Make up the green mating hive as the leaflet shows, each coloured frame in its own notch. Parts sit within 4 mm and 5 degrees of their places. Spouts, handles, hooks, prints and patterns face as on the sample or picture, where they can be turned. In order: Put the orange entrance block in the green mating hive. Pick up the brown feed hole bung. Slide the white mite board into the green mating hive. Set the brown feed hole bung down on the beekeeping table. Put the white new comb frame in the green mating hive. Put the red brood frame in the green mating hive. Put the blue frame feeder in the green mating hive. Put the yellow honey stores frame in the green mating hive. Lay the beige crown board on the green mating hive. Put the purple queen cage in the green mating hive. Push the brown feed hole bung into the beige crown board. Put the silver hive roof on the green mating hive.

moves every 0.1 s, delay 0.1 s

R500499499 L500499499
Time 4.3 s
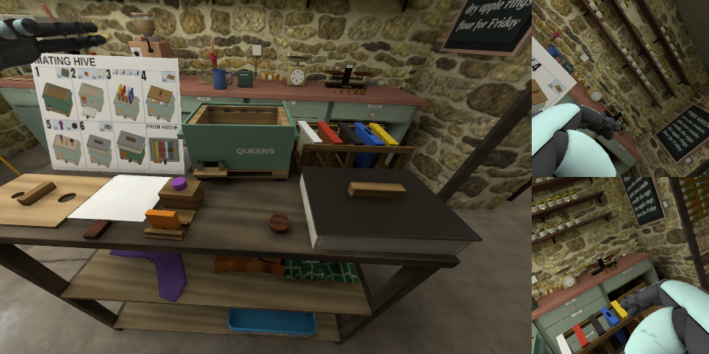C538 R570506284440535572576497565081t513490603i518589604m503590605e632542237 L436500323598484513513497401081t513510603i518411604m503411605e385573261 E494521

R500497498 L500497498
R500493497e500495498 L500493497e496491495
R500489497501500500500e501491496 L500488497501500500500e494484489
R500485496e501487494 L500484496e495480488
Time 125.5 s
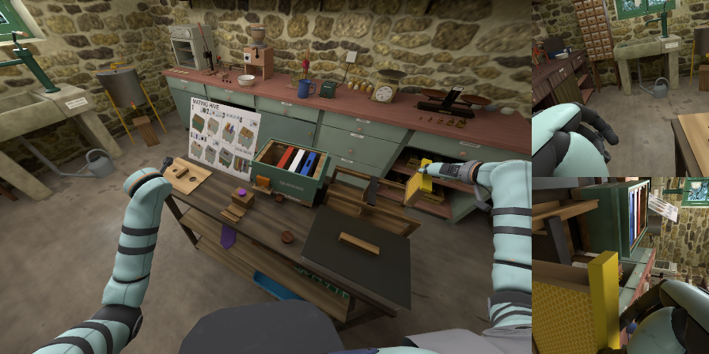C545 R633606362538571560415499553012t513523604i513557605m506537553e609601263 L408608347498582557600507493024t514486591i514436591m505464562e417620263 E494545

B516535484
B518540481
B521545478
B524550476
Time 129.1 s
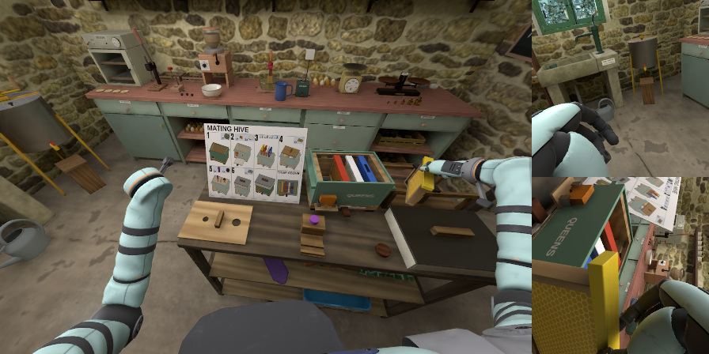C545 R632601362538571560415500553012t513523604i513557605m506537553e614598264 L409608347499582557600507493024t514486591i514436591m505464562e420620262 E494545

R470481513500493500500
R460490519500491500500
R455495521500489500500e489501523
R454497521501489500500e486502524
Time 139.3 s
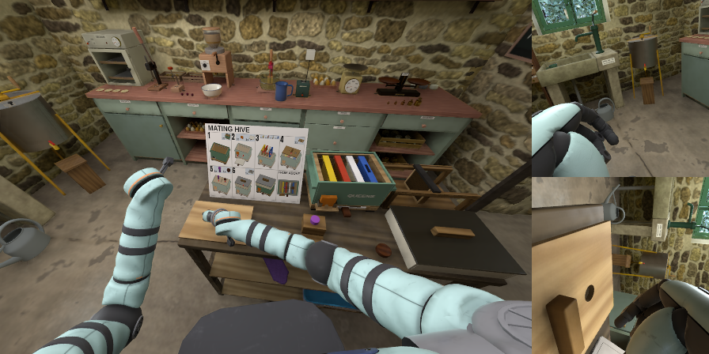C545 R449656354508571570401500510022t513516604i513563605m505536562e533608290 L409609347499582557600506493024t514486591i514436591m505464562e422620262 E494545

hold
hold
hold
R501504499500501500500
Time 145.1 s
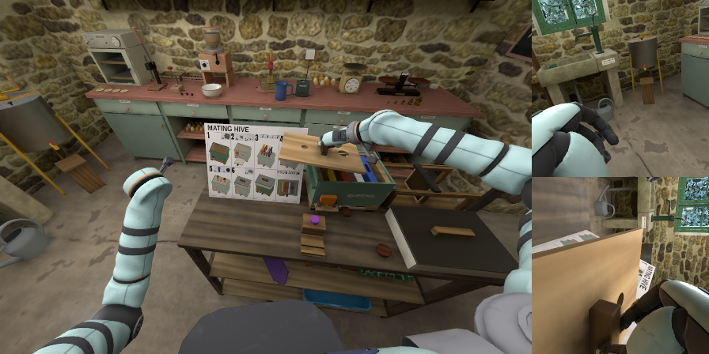C545 R554589384502574567400498505007t516526604i513552605m505537553e615552293 L409608347499582557600507493024t514486591i514436591m505464562e421620262 E494545

R542469510500499501500
R544472511t501525490
R544479511
R539493509500500500500
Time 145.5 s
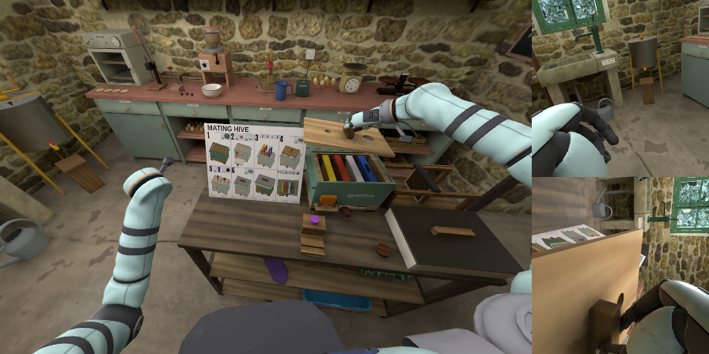C545 R574577389500574567400497504007t516526604i513552605m505537553e616550292 L409608347499582557600507493024t514486591i514436591m505464562e421620262 E494545

R533508507t500524489
R524526505500500500500
R514540503
R507548501e496523502
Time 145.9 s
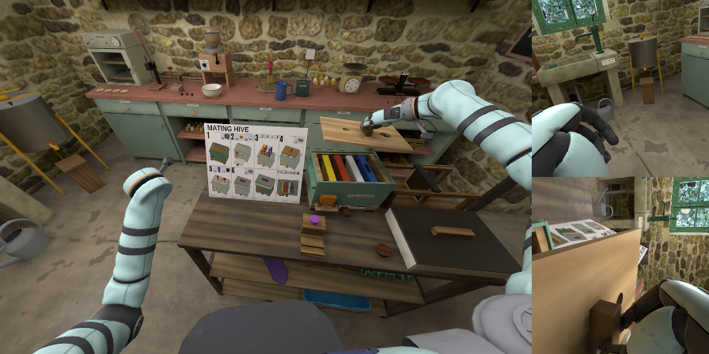C545 R586583393499574567400496503006t515526604i513552605m505537553e615555293 L409608347499582557600507493024t514486591i514436591m505464562e421620262 E494545

R501549499e495523503
R498547497e494525503
R498543497e493523502
R499531497
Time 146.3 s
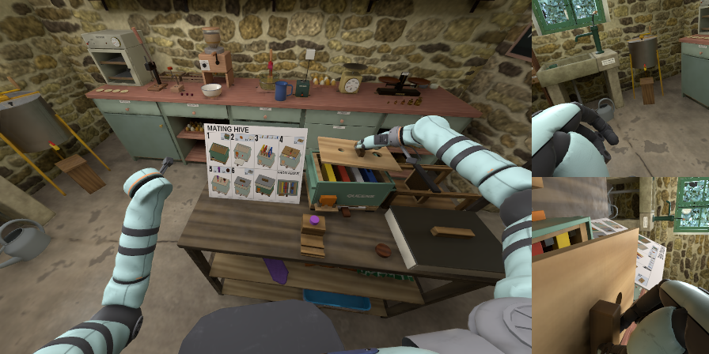C545 R588608393500574567400496503006t515526604i513553605m505537553e613568293 L409609347499582557600507493024t514486591i514436591m505464562e420620261 E494545

R499518497
R499506498t500524490i505474488
R498499498
hold
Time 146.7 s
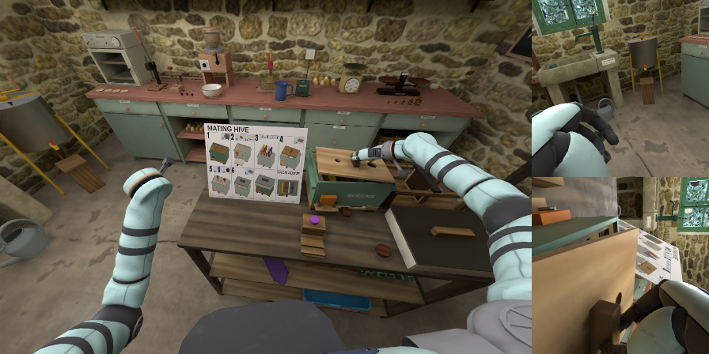C545 R588616393500574567400497504006t515526604i513553605m505537553e611571293 L409609347499582557600507493024t514486591i514436591m505464562e421620261 E494545

hold
R499497498
hold
R498497498
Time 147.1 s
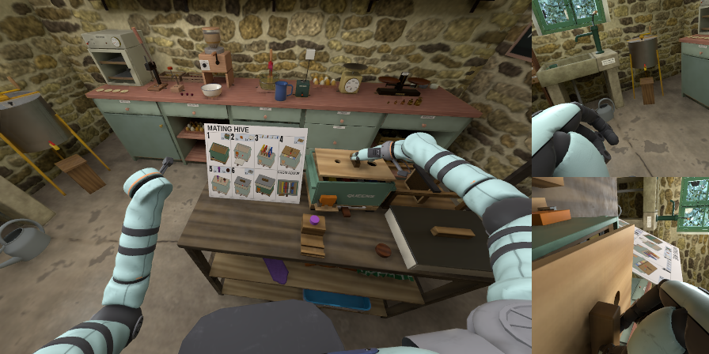C545 R588616393500574567400497504006t513526604i513553605m505537553e612571293 L409609347499582557600507493024t514486591i514436591m505464562e421620261 E494545

R497496497
hold
hold
hold
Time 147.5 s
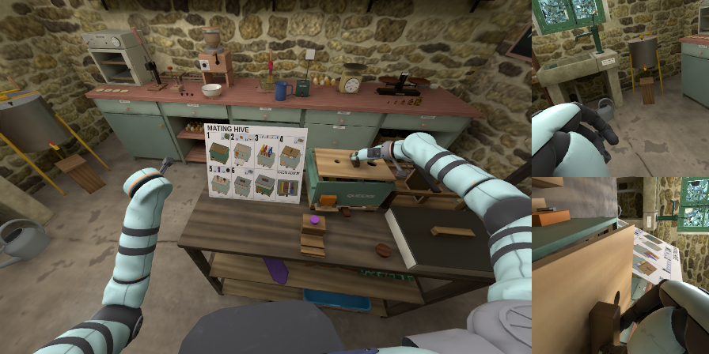C545 R588616393500574567400497504006t513526604i513553605m505537553e612571293 L409609347499582557600507493024t514486591i514436591m505464562e421620261 E494545

R499497499500498501500
R498496500501496502500
R498496501501495503500
R499496500501496502500
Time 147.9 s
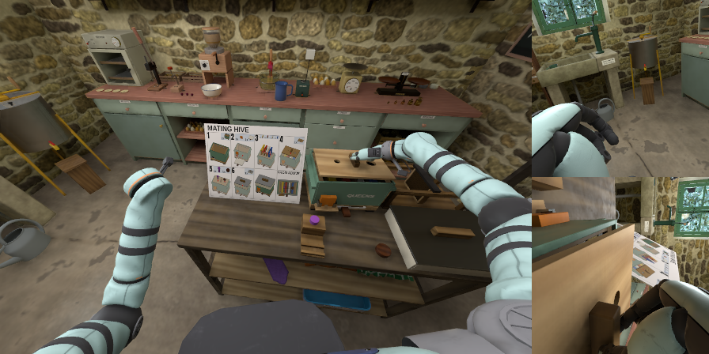C545 R588616394494574567400494498006t513526604i513553605m505537553e610572295 L409609347499582557600507493024t514486591i514436591m505464562e421620262 E494545

R499496499500498501500
hold
hold
hold
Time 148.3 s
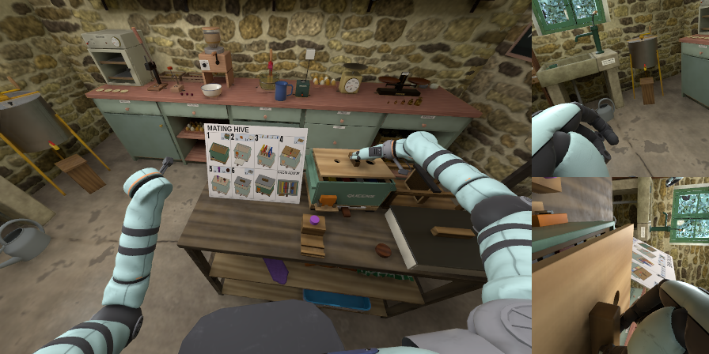C545 R588616394493574567400493497006t513526604i513553605m505537553e609573296 L409609347499582557600507493024t514486591i514436591m505464562e421620261 E494545

R499498497501500501500
R499499497502500502500e498509499
R499501498e496511500
R499504498e496508501
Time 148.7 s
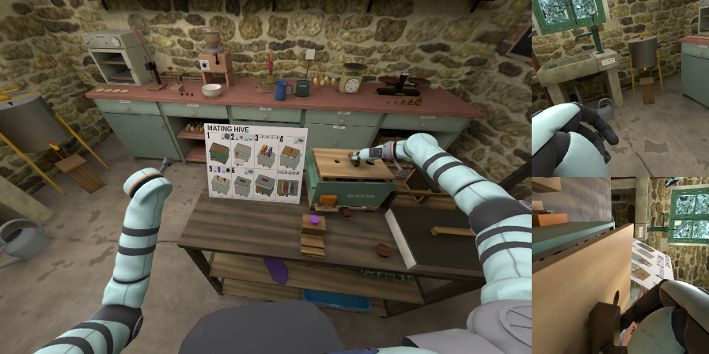C545 R588616394491573568400491496006t513526604i513553605m505537553e609574295 L409609347499582557600507493024t514486591i514436591m505464562e421620261 E494545

R499504498
R499502499
R500499500
R502498501
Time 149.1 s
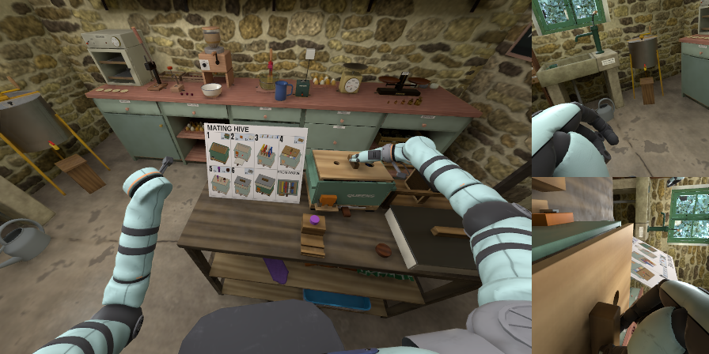C545 R588619394491573568400491497006t513526604i513553605m505537553e607577296 L409608347499582557600507493024t514486591i514436591m505464562e421620262 E494545

R503497502
R502497502
R500499499502501499500
R499502497503501498500
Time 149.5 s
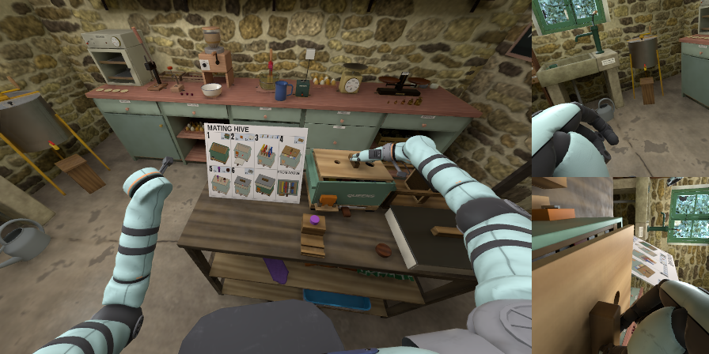C545 R589619395492572569400492497006t513527604i513553605m505537553e606577297 L409608347499582557600507493024t514486591i514436591m505464562e421620262 E494545

R499504497503500497500
R499504497503500497500
R499501496
R498499496501500500500
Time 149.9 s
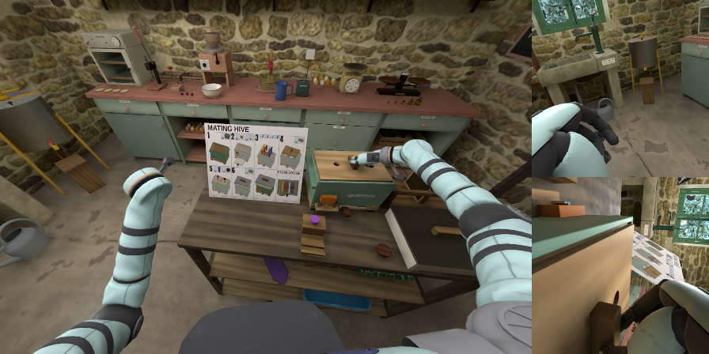C545 R589621395495570571400495497006t513527604i513553605m505537553e607578295 L409608347499582557600507493024t514486591i514436591m505464562e421620262 E494545

hold
hold
hold
R498498498t502518494i504479492
Rt500506498i501493498
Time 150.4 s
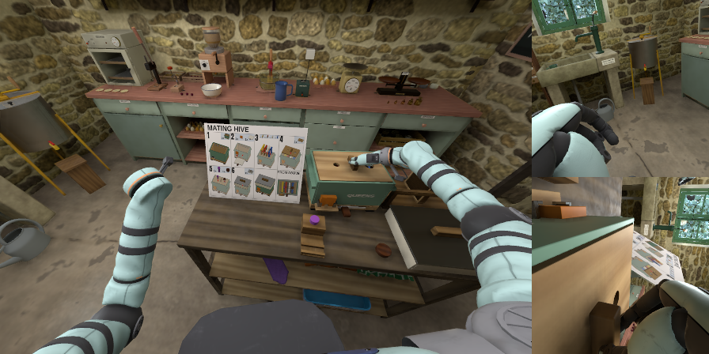C545 R588622394494569572400495497007t513526604i515553606m505537553e607579294 L409608347499582557600507493024t514486591i514436591m505464562e421620262 E494545

R499498498t500499500i499501500
Rt499499500
Rt499499500i499502500
Rt499498500i499502500
Rt499495500i499505499m500500501
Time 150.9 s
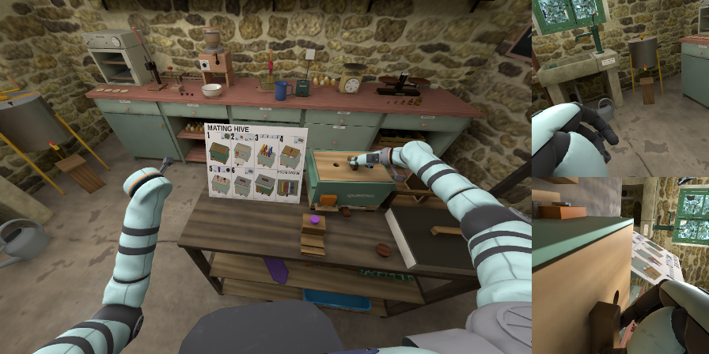C545 R589622394494569572400495497011t513524604i513556606m505537553e607579295 L409608347499582557600507493024t514486591i514436591m505464562e421620262 E494545

Rt500492500i500507499m500499505
Rt500494500m500499506
Ri500503500m500499506
Rm500500505
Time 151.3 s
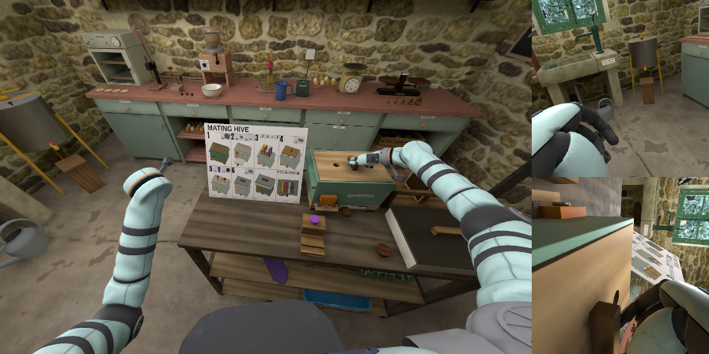C545 R588622394494569572400495497020t513517604i513562605m505536558e607579295 L409608347499582557600507493024t514486591i514436591m505464562e421620262 E494545

hold
R499497498
R499491498
R499484499
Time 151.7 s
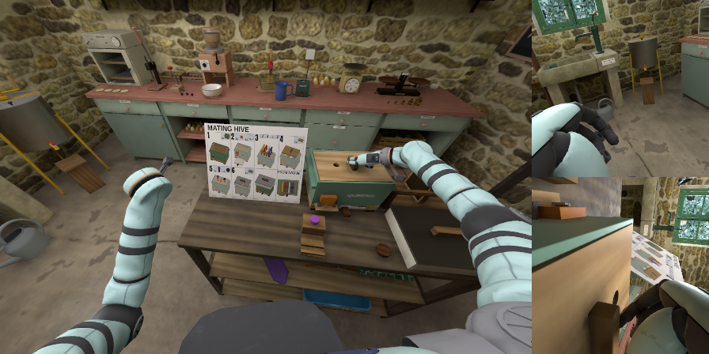C545 R588620394494569572400495497020t513517604i513562605m505536562e608578294 L409608347499582557600507493024t514486591i514436591m505464562e421620262 E494545

R499474499
R499467498
R499471498
R499480498
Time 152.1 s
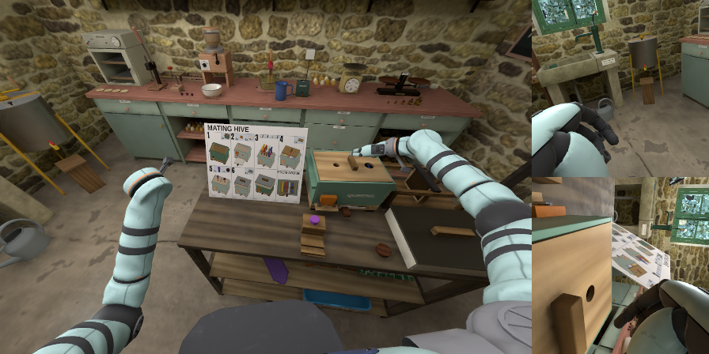C545 R589609394495569572400495497020t513517604i513562605m505536562e611573293 L409608347499582557600507493024t514486591i514436591m505464562e421620262 E494545

R499489499
hold
Rm500500501
hold
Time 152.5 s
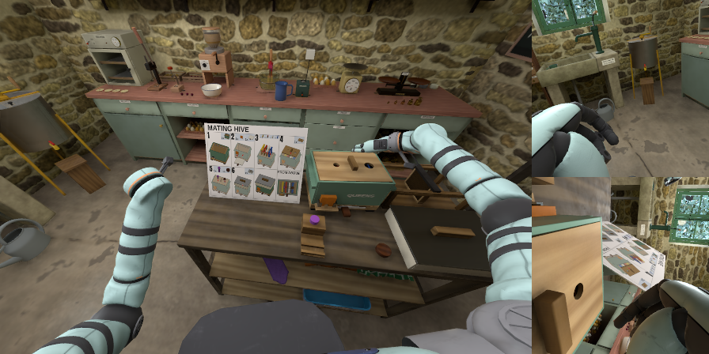C545 R589607394494569572400495497020t513517604i513562605m505536562e611572293 L409608347499582557600507493024t514486591i514436591m505464562e421620262 E494545

R498498497t500496500i500503500
R494499493501502499500t500490500i500509500
R489502488501505499500i500509500
R481506480501508499500e517495478
R475509473502510498500
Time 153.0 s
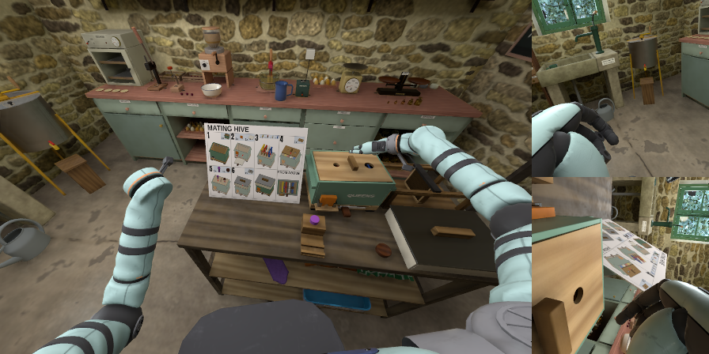C545 R586607392498569572400496501031t513510604i513570605m505536563e614572290 L409608347499582557600507493024t514486591i514436591m505464562e421620262 E494545

R476508473502510499500
R479507478502508499500
R481507481502508499500
R480507480501507499500
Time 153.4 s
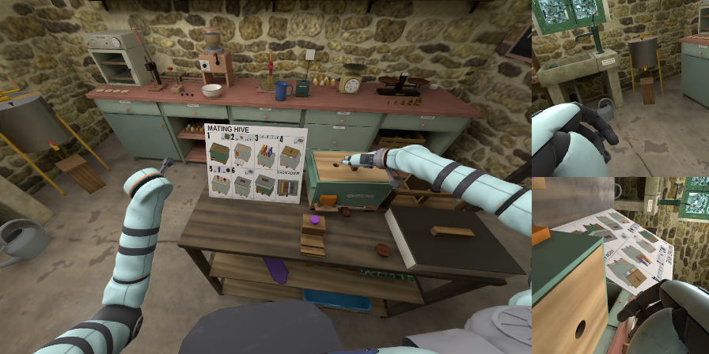C545 R576613381512566574401499517035t513507604i513572605m505536563e622563281 L409609347499582557600507493024t514486591i514436591m505464562e421620262 E494545

R477507478501507500500
R476506477502508500500
R478506477503509499500
R475509473503512498500
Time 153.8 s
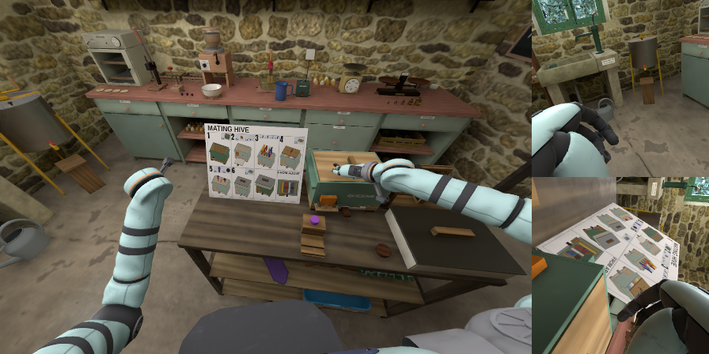C545 R567616371521565573404499528035t513507604i513572605m505536563e623574276 L409609347499582557600507493024t514486591i514436591m505464562e421620262 E494545

R470512468503514498500
R468514466503515498500
R467517467503515498500
R470523470503514498500
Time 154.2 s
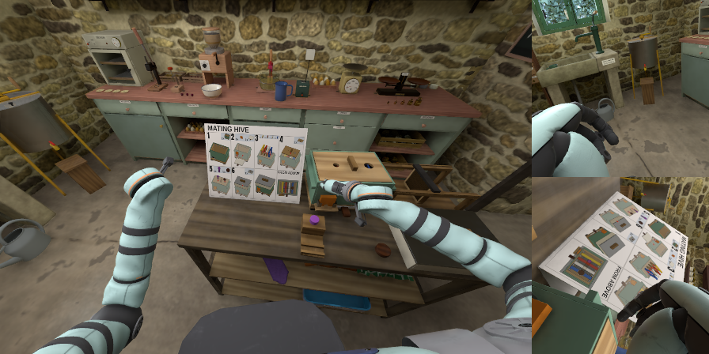C545 R555623358538561570412500548035t513507604i513572605m505536563e612600268 L409609347499582557600507493024t514486591i514436591m505464562e421620262 E494545

R475530474503512498500
R482536481502508498500
R490537489501504499500
R496529494
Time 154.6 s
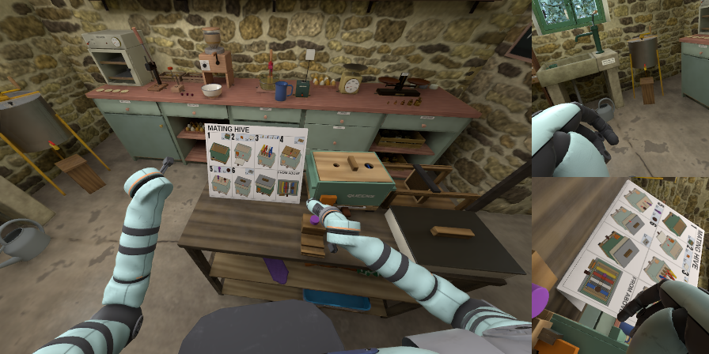C545 R546637348550558565421500561035t513507604i513572605m505536563e599615260 L409609347499582557600507493024t514486591i514436591m505464562e421620262 E494545

R499519498
R500509499
hold
R500499499
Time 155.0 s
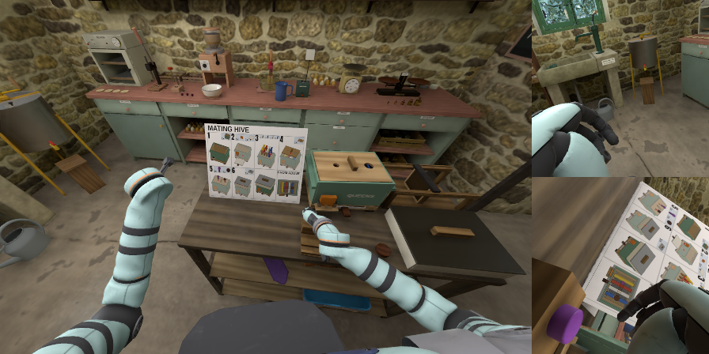C545 R545645347550557565421500561035t513507604i513572605m505536563e598616258 L409609347499582557600507493024t514486591i514436591m505464562e421620262 E494545

hold
hold
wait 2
R501499500
hold
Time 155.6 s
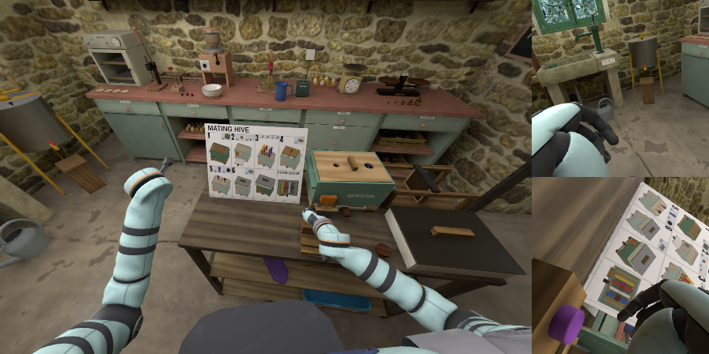C545 R545645347550558565421500561035t513507604i513572605m505536563e598616258 L409609347499582557600507493024t514486591i514436591m505464562e421620262 E494545

hold
hold
R500504498
R500511498500501499500
R501517499
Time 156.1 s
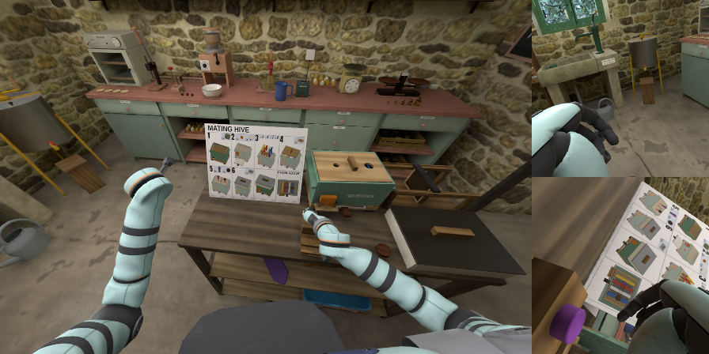C545 R546647347550557565421500561035t513507604i513572605m505536563e597616257 L409609347499582557600507493024t514486591i514436591m505464562e421620262 E494545

R501521499
R500517499
R500511498
R500505498
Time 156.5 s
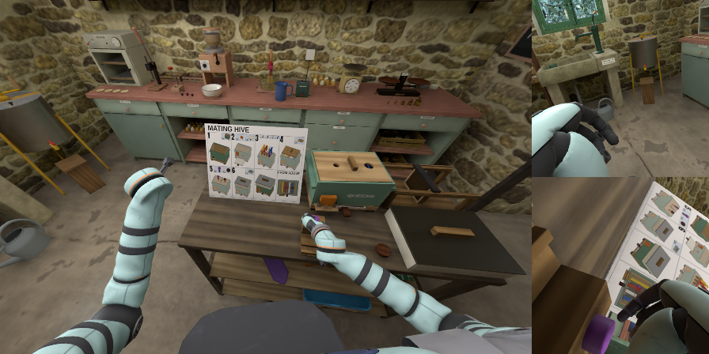C545 R546655347551557564421500562035t513507604i513572605m505536563e595618256 L409609347499582557600507493024t514486591i514436591m505464562e421620262 E494545

hold
hold
Rt500505500i500497500
Rt500507500i500495500
Ri500495500
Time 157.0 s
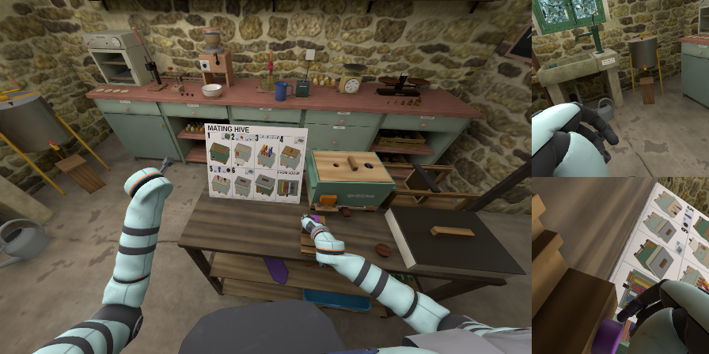C545 R546656347551557564421500562030t513510604i513569605m505536563e595618256 L409609347499582557600507493024t514486591i514436591m505464562e421620262 E494545

Rt500505500i500495500
Rt500504500i500495500
Ri500495500
Rt500503500i500495500
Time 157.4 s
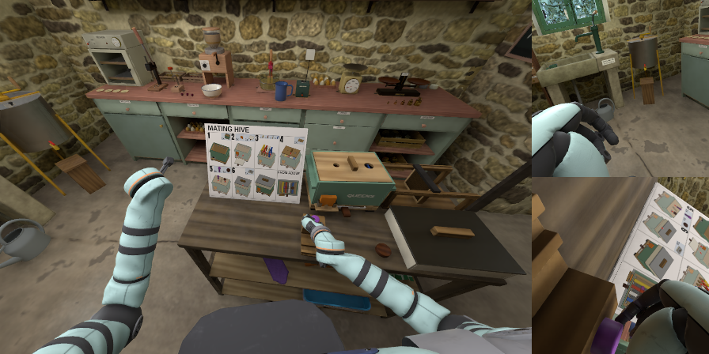C545 R546656347551557564421500562022t513515604i513563605m505536563e595618256 L409609347499582557600507493024t514486591i514436591m505464562e421620262 E494545

Rt500503500i500495500
Rt500503500i500495500
Rt500503500
Rt501514498i502487497m500500498
Rt502523493i503478492m500500497
Rt502526492i503475491
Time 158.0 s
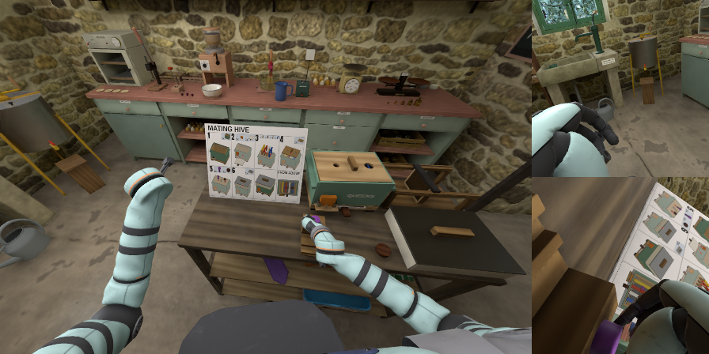C545 R546656347551557564421500562019t513517604i513560605m505536562e595618256 L409609347499582557600507493024t514486591i514436591m505464562e421620262 E494545

Rt502527491i503474490m500500497
Rm500500497
hold
Rm500500497
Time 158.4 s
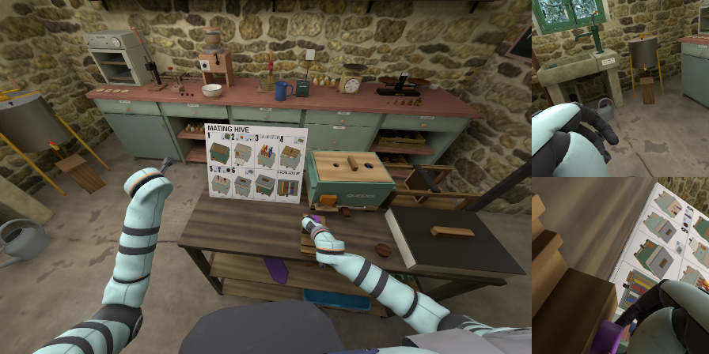C545 R546656347551557564421500562017t513519604i512559605m505536558e595618256 L409609347499582557600507493024t514486591i514436591m505464562e421620262 E494545

R500497499
R500491499
R500482499m500500498
R500470499e507495506
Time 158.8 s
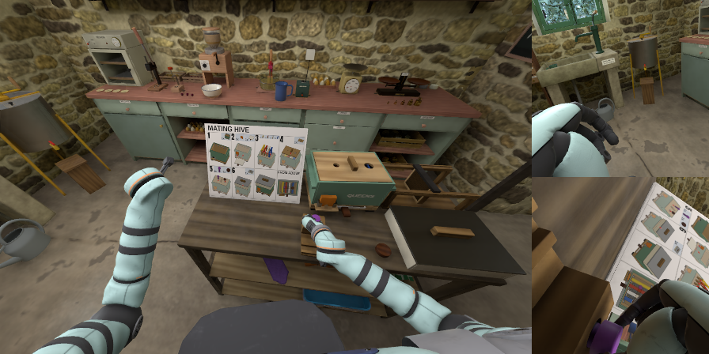C545 R546652347551557564421500562017t513519604i512559605m505536555e596617256 L409609347499582557600507493024t514486591i514436591m505464562e421620262 E494545

R500458499e508493509
R500451499m500501499e506494510
R500448499e504494512
R500447501501501500500e501495515
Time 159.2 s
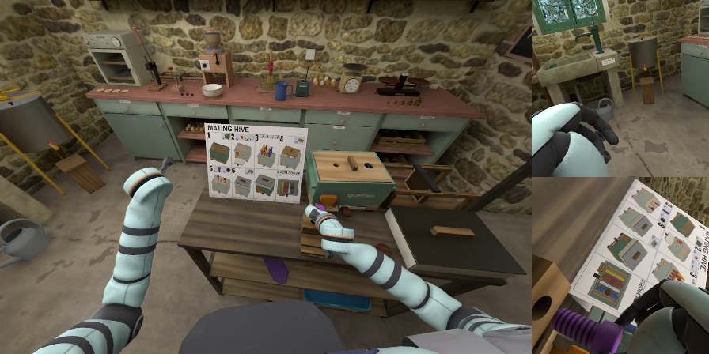C545 R546632347551557564421500562017t513519604i512559605m505537553e599614261 L409608347499582557600507493024t514486591i514436591m505464562e421620262 E494545

R502447505501502500500
R507450512500503500500
R511455521500505500500
R516465531500507500500
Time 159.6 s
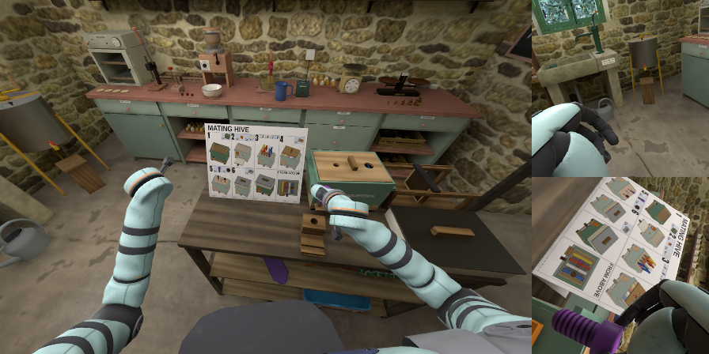C545 R549611353553558562424500565017t513519604i512559605m505537553e597612271 L409609347499582557600507493024t514486591i514436591m505464562e421620262 E494545

R520476538500508499500
R523487542501509499500
R524496544501510500500
R524501545501510500500
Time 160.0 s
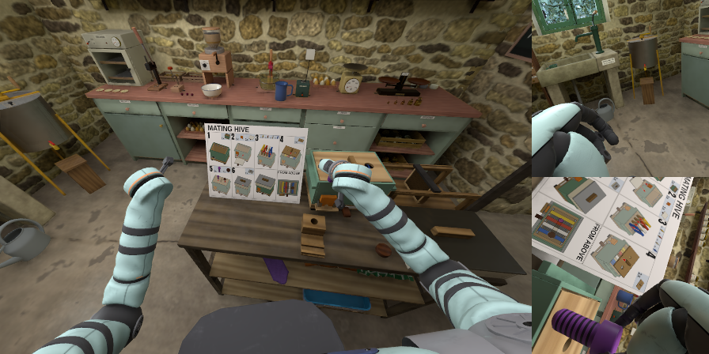C545 R558605369560557555432501574017t513519604i512559605m505537553e595608280 L409608347499582557600507493024t514486591i514436591m505464562e421620262 E494545

R523504544501509500500
R522505542501509500500
R521504538500508500500
R515503528500506499500
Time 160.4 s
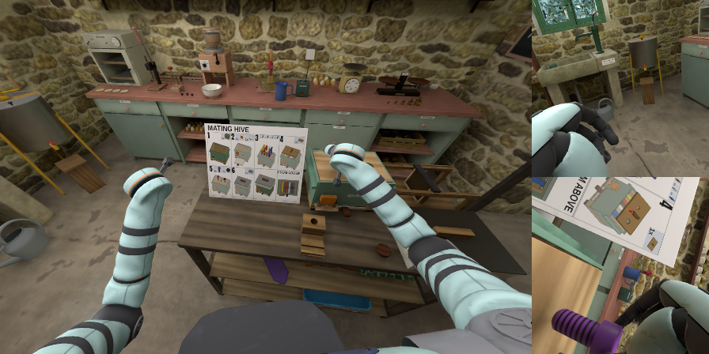C545 R568607388568558546444500583017t513519604i512559605m505537553e591602291 L409608347499582557600507493024t514486591i514436591m505464562e421620262 E494545

R509501517501504499500
R504500507
hold
hold
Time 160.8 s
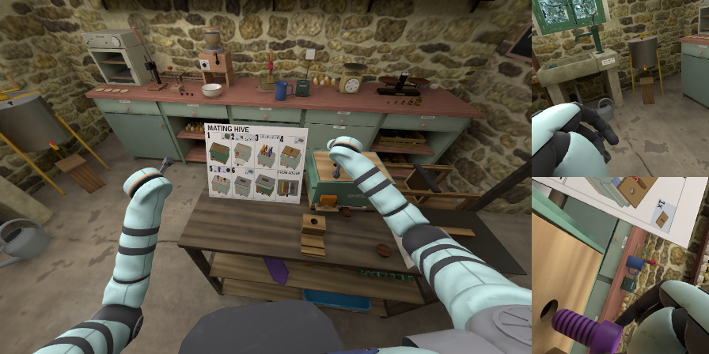C545 R572608395570557543448501585017t513519604i512559605m505537553e589599295 L409608347499582557600507493024t514486591i514436591m505464562e421620262 E494545

hold
hold
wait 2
R499499499
hold
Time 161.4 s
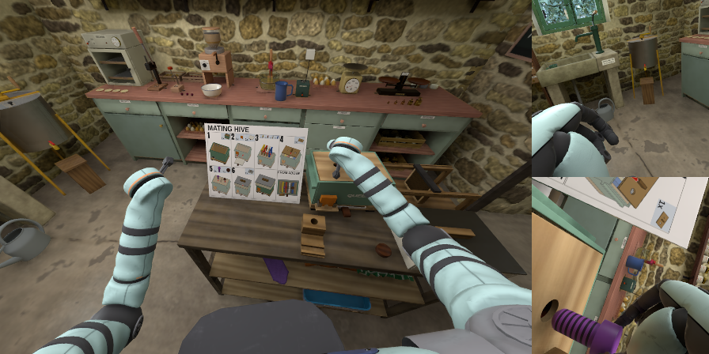C545 R572608395570557543448500585017t513519604i512559605m505537553e589599296 L409608347499582557600507493024t514486591i514436591m505464562e421620262 E494545

hold
R499501499
R499504500499499500500
R499506500
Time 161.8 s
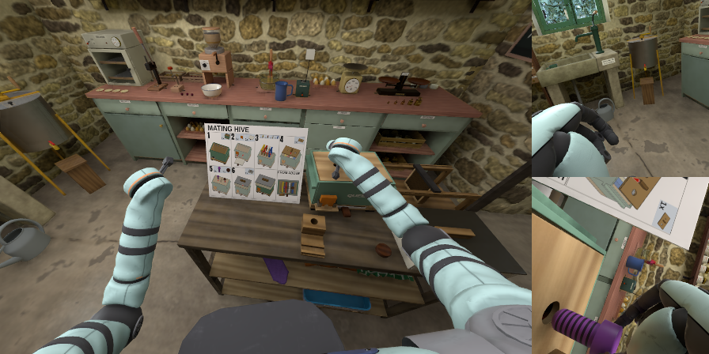C545 R571609395570557543447501585017t513519604i512559605m505537553e589599296 L409608347499582557600507493024t514486591i514436591m505464562e421620262 E494545

R499507499
R499508499
R500506499
R500503498
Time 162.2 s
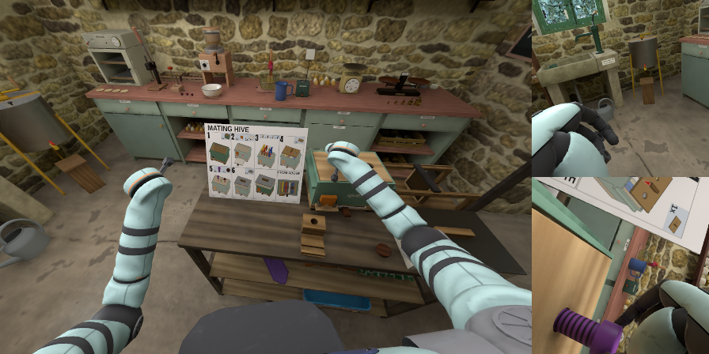C545 R571613395570557543447501585017t513519604i512559605m505537553e588600295 L409608347499582557600507493024t514486591i514436591m505464562e421620262 E494545

Re502497501
hold
R500498499500500501500
hold
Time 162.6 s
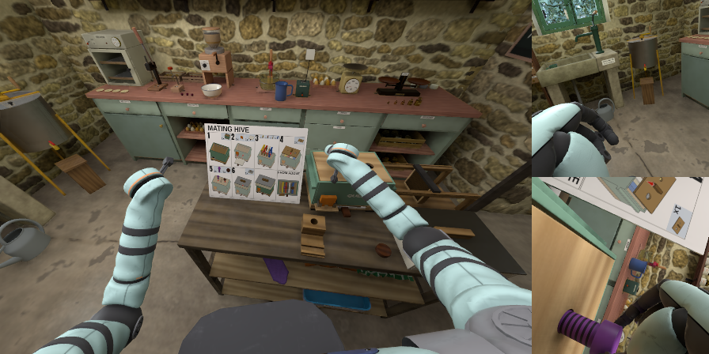C545 R571614395569558543447501585017t513519604i512559605m505537553e589600295 L409609347499582557600507493024t514486591i514436591m505464562e421620262 E494545

R500499499
R500504499
R499510499
R499514499
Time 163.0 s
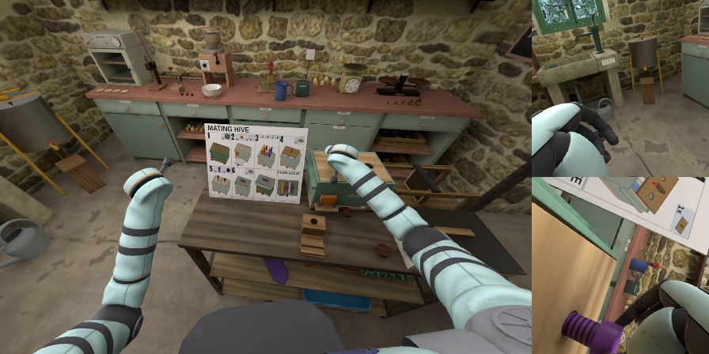C545 R571616395569558543447501585017t513519604i512559605m505537553e589600294 L409609347499582557600507493024t514486591i514436591m505464562e421620262 E494545

R499516499
R500514498
R500509498
R500504499
